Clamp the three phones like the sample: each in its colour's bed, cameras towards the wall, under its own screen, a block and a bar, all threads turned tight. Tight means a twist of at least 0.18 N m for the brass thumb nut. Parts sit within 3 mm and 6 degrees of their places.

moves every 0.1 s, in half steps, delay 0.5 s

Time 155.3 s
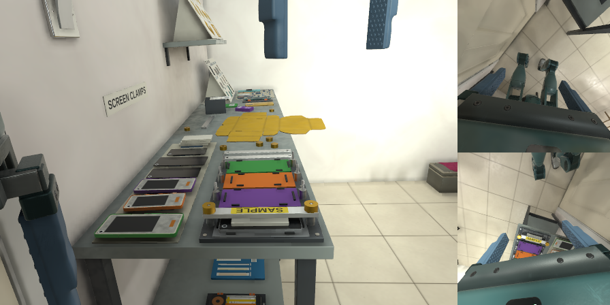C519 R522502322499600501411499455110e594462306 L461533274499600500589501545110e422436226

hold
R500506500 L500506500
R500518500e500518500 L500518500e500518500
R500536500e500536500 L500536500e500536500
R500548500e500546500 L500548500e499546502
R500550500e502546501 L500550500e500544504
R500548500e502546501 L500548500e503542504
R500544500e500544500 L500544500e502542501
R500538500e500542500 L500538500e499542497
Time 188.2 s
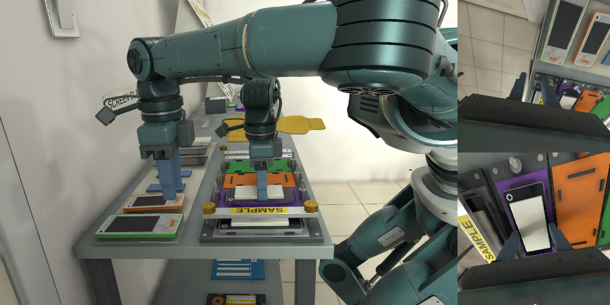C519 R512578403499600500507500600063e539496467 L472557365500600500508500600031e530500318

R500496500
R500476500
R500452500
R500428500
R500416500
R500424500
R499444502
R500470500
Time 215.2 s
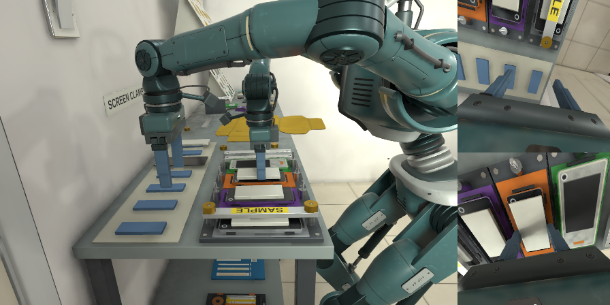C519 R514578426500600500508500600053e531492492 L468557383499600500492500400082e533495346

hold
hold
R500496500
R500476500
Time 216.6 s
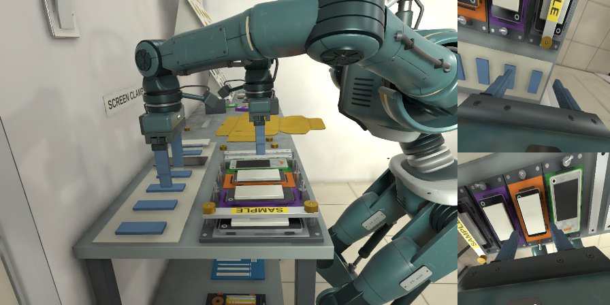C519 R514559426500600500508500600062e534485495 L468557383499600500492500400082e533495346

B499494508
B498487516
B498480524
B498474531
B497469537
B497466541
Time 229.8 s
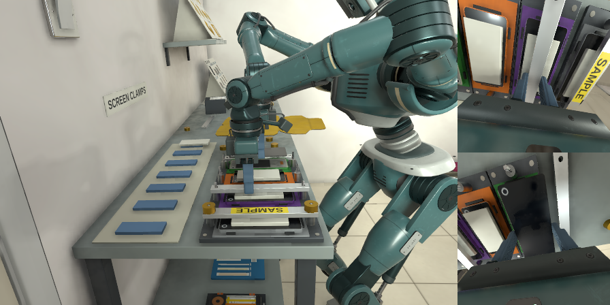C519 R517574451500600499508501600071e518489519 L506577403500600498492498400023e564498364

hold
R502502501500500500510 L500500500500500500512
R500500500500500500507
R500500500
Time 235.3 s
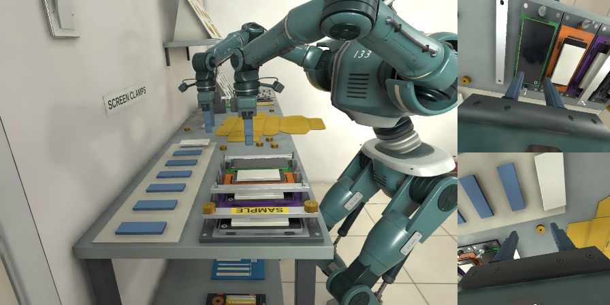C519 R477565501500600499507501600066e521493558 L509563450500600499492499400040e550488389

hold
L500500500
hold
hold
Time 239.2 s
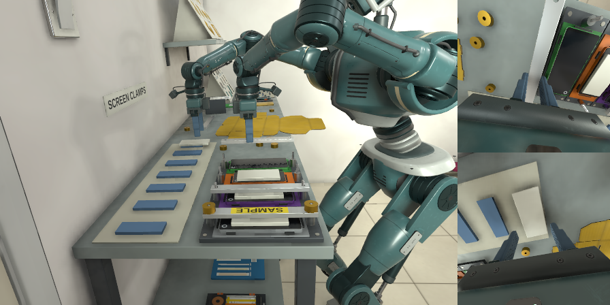C519 R466573514500600500507500600066e520500563 L510567467500600500493500400023e543490404

L495502410
L494512432
L498520456497500501500
L498516481
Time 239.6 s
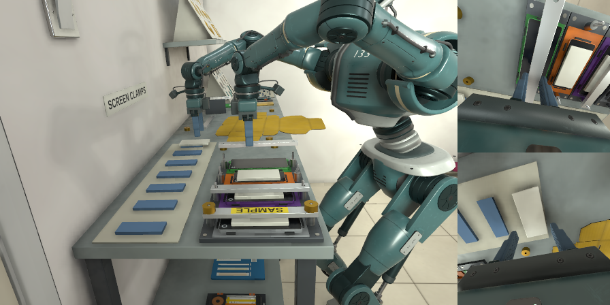C519 R466573514500600500507500600066e520500563 L508565444500600501492501400023e552489384

hold
hold
hold
hold
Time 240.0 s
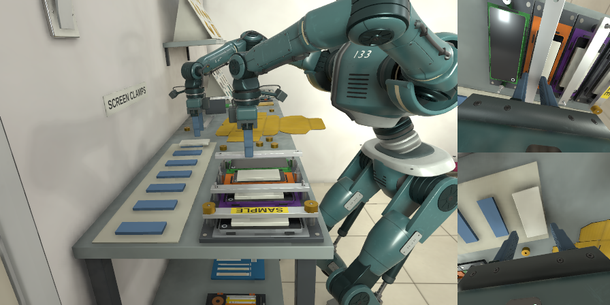C519 R466572514500600500507500600066e520500563 L507567428500600501493501400023e557492375

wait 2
L500500500
L498504499
L498508499
L500508500
L500506500
L500506500
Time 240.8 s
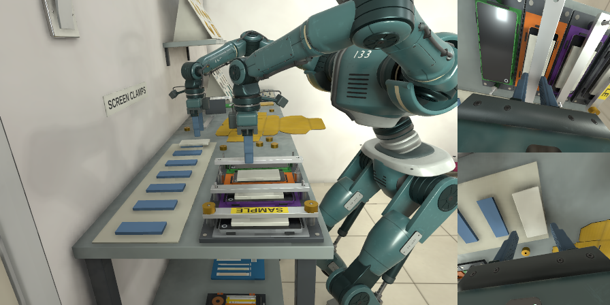C519 R466573514500600500507500600066e520500563 L507568426500600500492500400023e557492374

L500506500
L502504501
L502504501
L500508500
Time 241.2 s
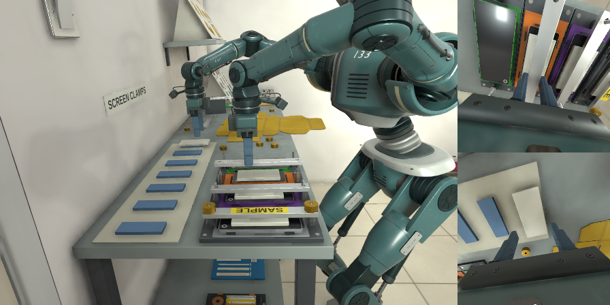C519 R466573514500600500507500600066e520500563 L507570426500600500492500400023e556493374

L500510500
L500510500
L500508500
L500510500
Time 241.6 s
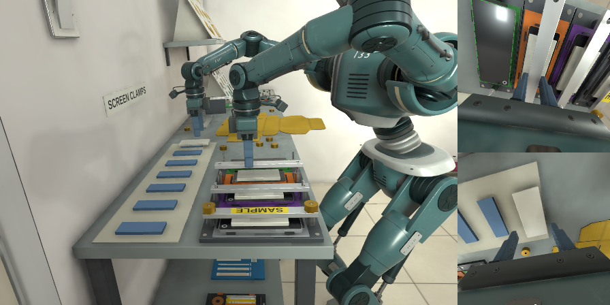C519 R466573514500600500507500600066e520500563 L507571426500600500492500400023e556493375

L500510500
L500510500
L500510500
L500510500
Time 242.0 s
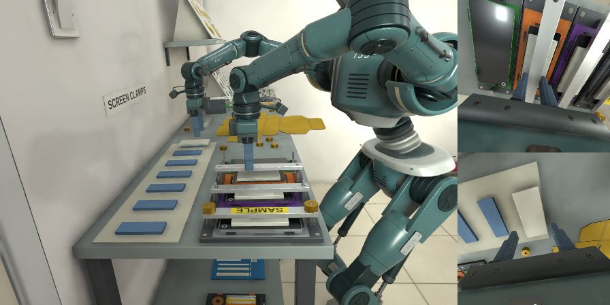C519 R466573514500600500507500600066e520500563 L507573426500600500492500400023e556494375

L500506500
hold
L500500500
hold
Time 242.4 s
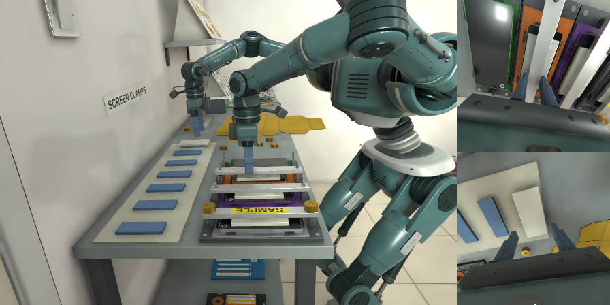C519 R466573514500600500507500600066e520500563 L507576426500600500492500400023e555495375

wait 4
R493506501
R487514503500498500500
R487520503
R487520503500498500500
R492522503
R495522502
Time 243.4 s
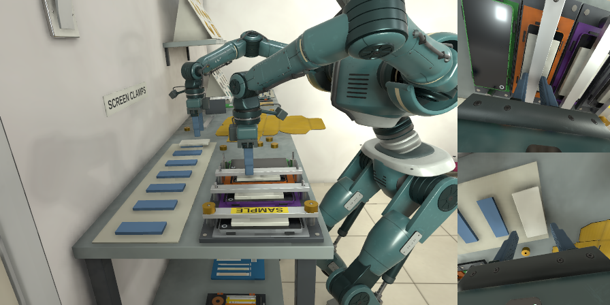C519 R466573514500600500507500600066e520500563 L507576426500600500492500400023e555496375

R498520499
R500518500
R500514500
R500508500
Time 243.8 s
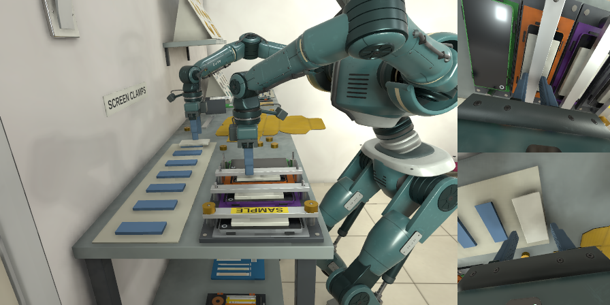C519 R464576515500600500506500600066e519502562 L507576426500600500492500400023e555496375

hold
hold
R500500500500500500481 L500500500498500499512
hold
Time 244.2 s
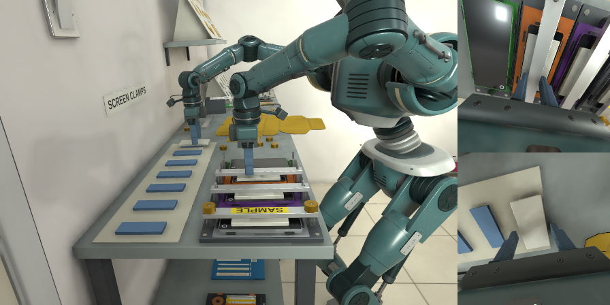C519 R463581515500600500506500600066e518505561 L507576426500600500492500400023e555496375

L500500500500500500500
hold
hold
R500500500500500500493
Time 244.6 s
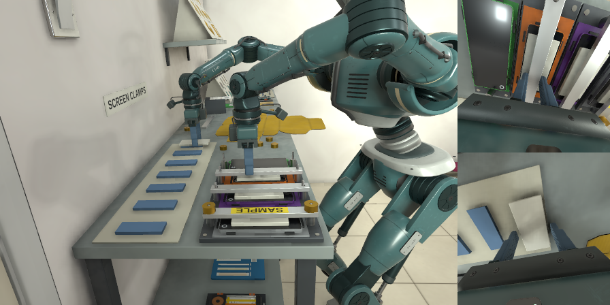C519 R463581515500600500506500600066e518505561 L507576426500600500492500400023e555496375

R500500500500500500504
hold
R500496500 L500496500
R500474500 L501476498
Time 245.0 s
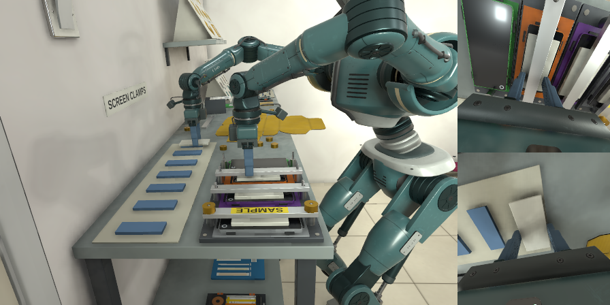C519 R463581515500600500506500600053e518505561 L507576426500600500492500400035e555495375

R501446498 L503454495
R509424487 L514442473
R523420473 L526442450
R542444449 L537456429
R558476431e502470479 L543472416
R566496419 L546482411
R567498418500502500500 L547484414e577506447
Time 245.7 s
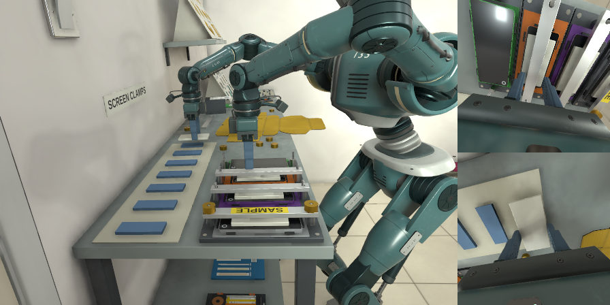C519 R464572514500600500506500600053e519501562 L508568424500600499492499400035e558492373

R567500418 L546484416
R566500419 L542484418
R567500418 L536488431498500499500
R567500418 L526490450
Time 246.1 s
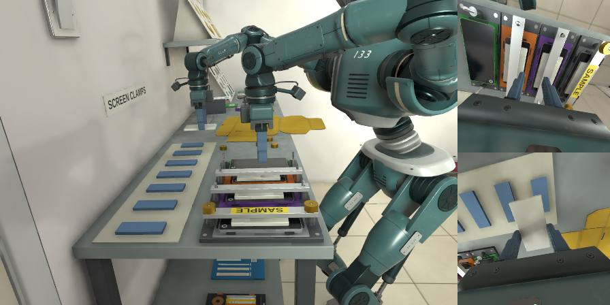C519 R473565503500600500506500600053e520496560 L516561410500600500492500400035e569491363

R567500418500502500500 L514494473
R566500419e500480435
R566500419
R566500419
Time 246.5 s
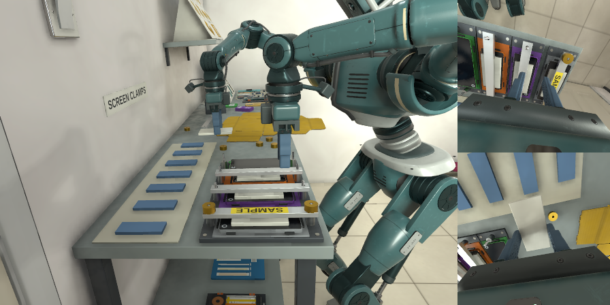C519 R489565483500600500507500600053e519491549 L526558391500600500492500400035e588495351

R566504419
R562512424498502499500
R543528448
R522538475
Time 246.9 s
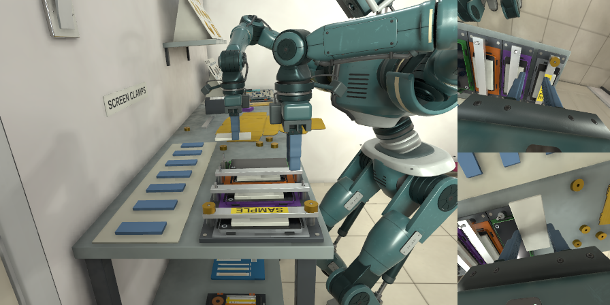C519 R503565466500600500507500600053e518487535 L528557388500600499492499400035e591496349

R506528492
hold
hold
hold
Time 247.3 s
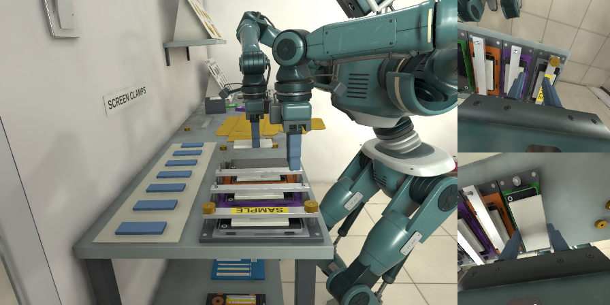C519 R515567451500600500508500600053e519487521 L528557388500600499492499400035e591496349

hold
R502508501
R502514501
R500520500
R500520500
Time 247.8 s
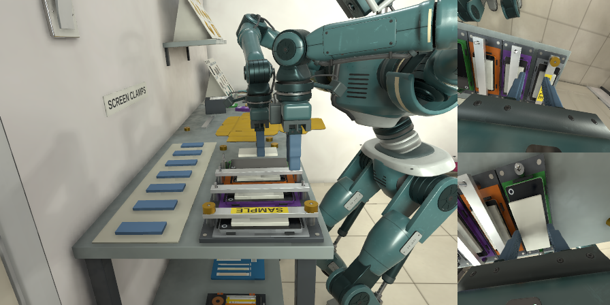C519 R516571450500600500508500600053e518489519 L528557388500600499492499400035e591496349

R500522500
R500520500
R500516500
R500510500500500500510
R500504500500500500509
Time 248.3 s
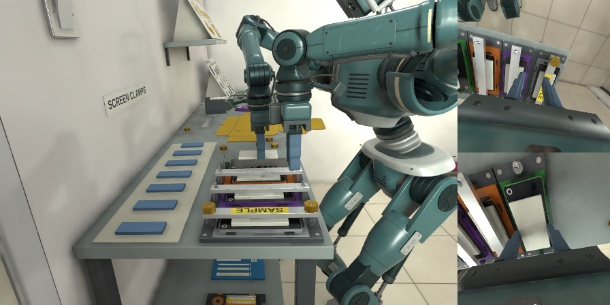C519 R516574450500600500508500600053e518491519 L528557388500600499492499400035e591496349

hold
hold
hold
hold
